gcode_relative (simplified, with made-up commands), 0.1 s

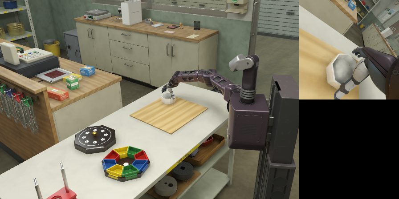R 503 -647 57, 1 -2 -100, 68 -73 2, 81, tips 13 -25 94, 18 103 95, 3 106 94, -11 105 93, -25 101 75. Base. Camera 220 1241 1013, 19 -87 -46, -98 -19 -5

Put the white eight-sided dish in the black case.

G91 G1 X0.0 Y0.0 Z-1.0
M100 (thumb) 0.1 1.0 0.3
